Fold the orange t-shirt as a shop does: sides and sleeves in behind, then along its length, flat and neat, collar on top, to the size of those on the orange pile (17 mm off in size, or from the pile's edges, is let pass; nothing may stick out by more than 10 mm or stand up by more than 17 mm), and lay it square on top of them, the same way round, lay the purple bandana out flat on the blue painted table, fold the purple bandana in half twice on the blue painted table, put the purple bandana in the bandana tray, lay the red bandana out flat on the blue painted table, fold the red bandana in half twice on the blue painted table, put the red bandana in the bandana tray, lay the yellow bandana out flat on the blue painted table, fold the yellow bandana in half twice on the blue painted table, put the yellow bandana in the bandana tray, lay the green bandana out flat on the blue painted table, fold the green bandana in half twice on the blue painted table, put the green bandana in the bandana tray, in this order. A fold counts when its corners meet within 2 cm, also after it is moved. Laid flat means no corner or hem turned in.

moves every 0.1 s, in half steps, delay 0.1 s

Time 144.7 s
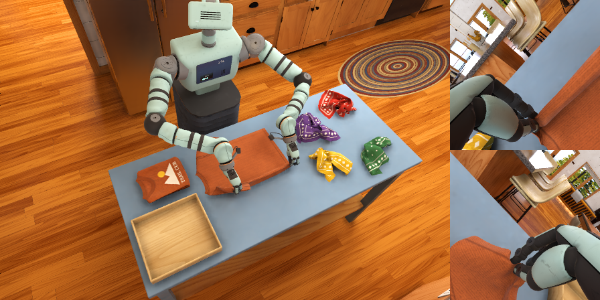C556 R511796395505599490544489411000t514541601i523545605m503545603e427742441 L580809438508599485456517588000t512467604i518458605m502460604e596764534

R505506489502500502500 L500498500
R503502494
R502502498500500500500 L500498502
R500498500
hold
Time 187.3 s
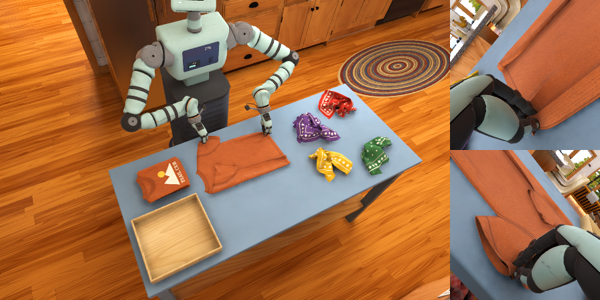C556 R472817476503600495552495415000t511537602i518544604m503545604e394764461 L553816491502600495455505589000t514466603i519455605m504457604e585762573

R500498496 L500500500504500501500
R503494492504500503500 L502498498506500503500
R504488487507502505500 L502496498508500503500m500507496
R506480485507502505500t504521489 L501494496509500505500
R508478483507500505500 L501492496511500505500
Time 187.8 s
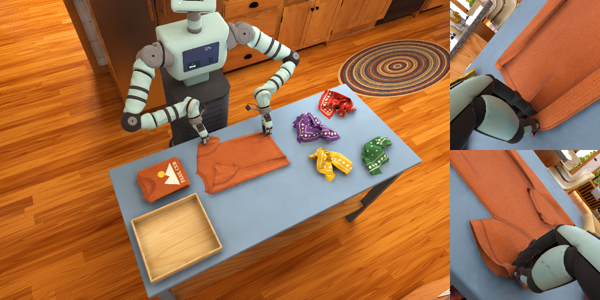C556 R473815473500600500552500414000t511537602i518544604m503545604e395762459 L553816490500600501456500590000t514466603i518455606m504457604e586761572

R508476481509500505500 L501488496511500505500
R508476481511502505500i498484492m501493497 L501488496511500507500
R508476481509502505500 L503490496511500507500
R510478481509502505500 L503490494511500505500
R509480479509502505500 L503490494511500505500
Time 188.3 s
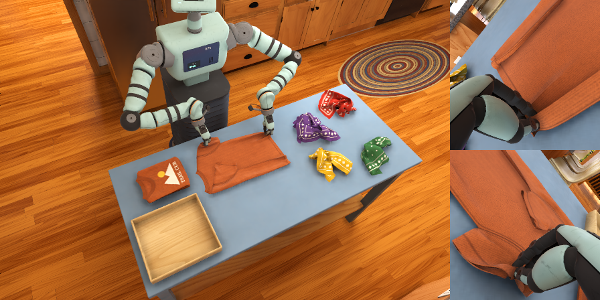C556 R476809468495600508550510414000t511537602i517544604m503545604e397755456 L554814489495599511456488589000t514466603i518455606m503457604e587758568

R509480479509500505500 L501490496511500505500t503475487
R511478476509500505500 L501490496511500505500
R511476474509502505500 L501492496511500505500
R513476472509502505500 L503492494511500505500
R515478472509502505500 L501492494511500507500
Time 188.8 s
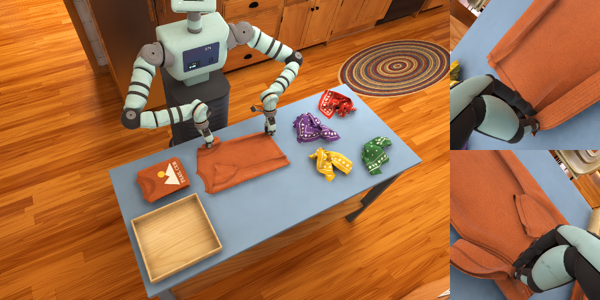C556 R479804461490598517549520415000t511538602i517544604m503545604e399749453 L555812487490597521457477587000t514466603i518455606m503457604e587756563

R515478472509502505500 L503490494511500507500
R512480470509502505500 L503492496513500504500
R512482470509502505500 L501494496513500504500
R513486472509502505500 L501494494511500507500
R513488474509500505500 L503494494511500507500
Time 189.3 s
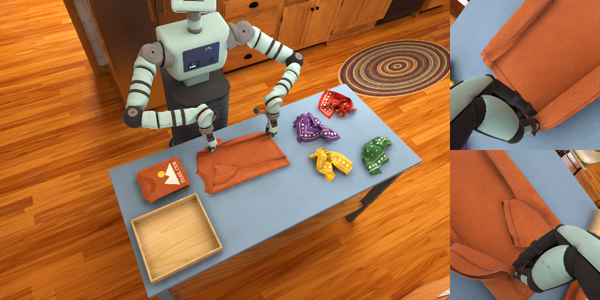C556 R483799453486595526546530416000t511538602i517544605m503545604e403744451 L556811486485593532458464584000t514466603i518455606m503458604e586753558

R513492474509500505500 L503496494513500506500
R513498472509502505500 L503498494515500506500
R511504472509502505500 L503498494515500506500
R511508472509504505500 L503498492515500508500
R513512472508504503500 L503498490517500508500
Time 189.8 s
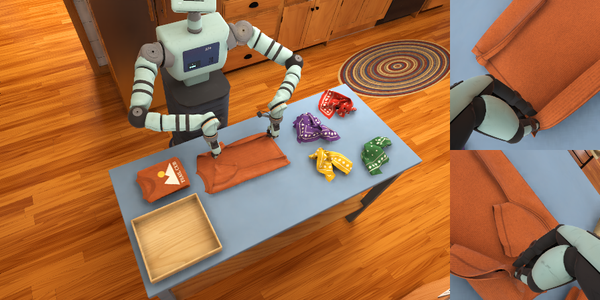C556 R486799445481592535543540419000t511538602i517545605m503545604e409743451 L557810484478587544461451578000t514466603i518455606m503458604e585752552

R513514472508502503500 L503498492517500508500
R513514474509502505500 L503500494515500508500
R511512476507502505500 L503500494515500508500i498519490
R508512481504502503500 L503500494513500506500
R505508489504502501500 L501498496508500503500
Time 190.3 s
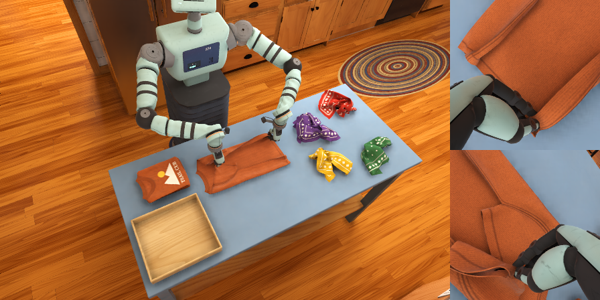C556 R490803438478588543539548422000t511538602i517545605m503545604e416745451 L557811482472578556466437570000t514466603i518455606m503458604e582751545

R501504494 L500498498504500501500
R500500498500500500500
hold
hold
L498496502502500500500
hold
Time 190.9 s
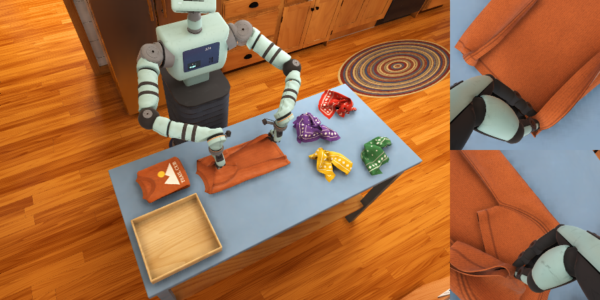C556 R491805436478587545538550422000t511538602i517545605m503545604e419746452 L558811481471575560467433567000t513466603i518455606m503458603e580751542

hold
hold
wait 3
L500498502
R500498500502500502500
R502498498 L500498500502500502500
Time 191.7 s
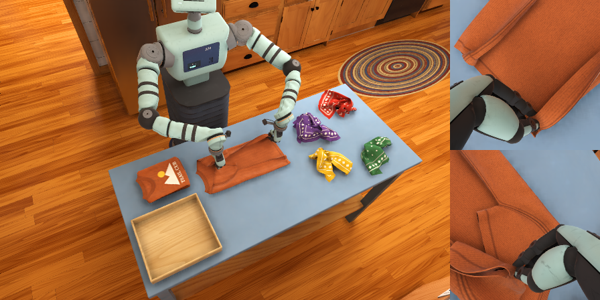C556 R491805436477586545538550422000t511538602i517545605m503545604e418746452 L558811481471574560467433566000t513466603i518455606m503458603e580751542

R503498494502500500500 L500498498
R505498491502500500500 L500496496504500501500
R507500489502500502500 L501496496506500503500
R506500487504500501500 L501498496506500503500
R508500485504500501500 L503500494506500503500
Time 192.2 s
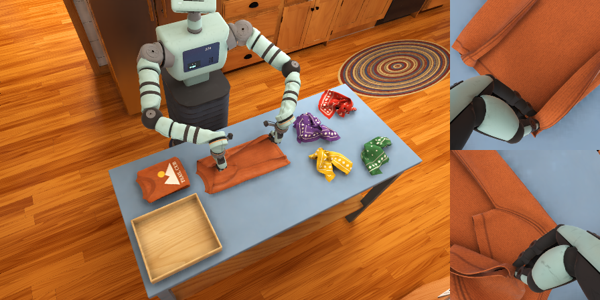C556 R492805434476585547538553424000t511538602i517545605m503545604e422746452 L558811480469571563469429563000t513466603i518455606m503458603e579751540

R508500485504500501500 L503498494509500505500
R506500485502500502500 L503498494509500505500
R506502487502500502500 L503498492508500503500
R505502489502500502500 L503500492510500503500
R505504489504500501500 L505500493511500505500
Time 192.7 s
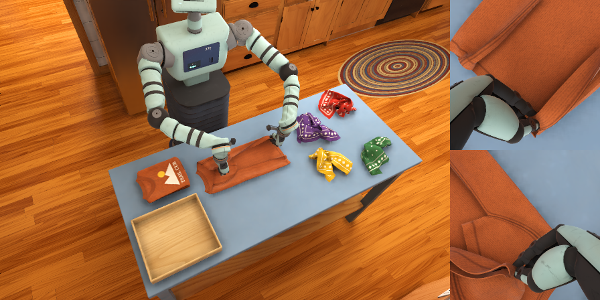C556 R495806429475583551537556426000t511538602i517545605m503545604e428746453 L560811477466564569471423557000t513466603i518455606m503458603e575751534

R504504487504500501500 L505498493509500505500
R507506489502500502500 L503498494508500503500
R507506489502500502500 L501498494506500503500
R505506489502500502500 L501498496506500503500
R503506492502500502500 L502498498506500503500
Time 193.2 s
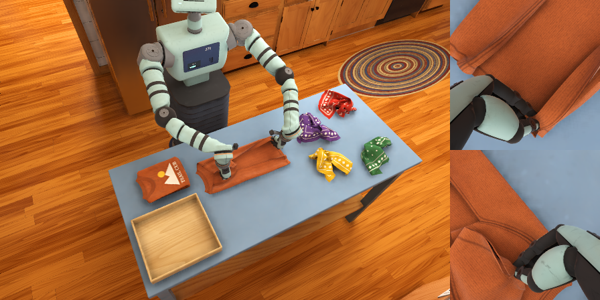C556 R497809426474580554536560428000t511538602i517545605m503545604e435747455 L561812475463556574475417550000t513466603i518455606m503458603e570751527

R503504494502500502500 L500498498504500501500
R501502496 L500496498502500500500
R500500500 L500496500502500500500
R498498502500500500500
hold
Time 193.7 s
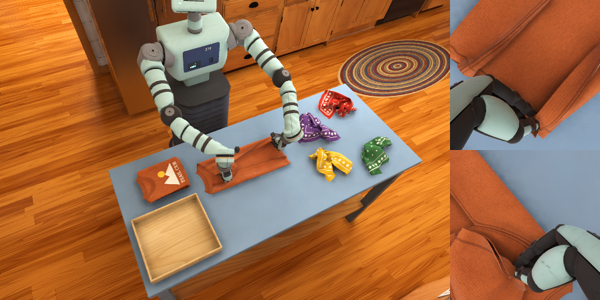C556 R498810424473579555535561429000t511538602i517545605m503545604e441747457 L562812474462553576476415547000t513466603i518455606m503458603e566751524

R496496502 L499496504500500500500
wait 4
R497496504 L499496504
hold
hold
hold
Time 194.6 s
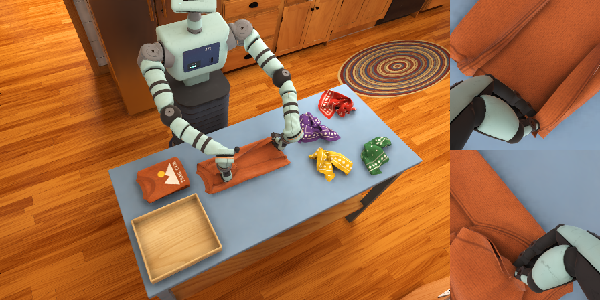C556 R498810424473579555535562429000t511538602i517545605m503545604e440748457 L562812474462553576476415547000t513466603i518455606m503458603e566751524

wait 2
R498496500 L498496500
R500498498 L500496498
R500498498 L500498498
R501498496 L500498498498500500500
R501498496498500498500 L500498496
R501498496 L501498496498500498500
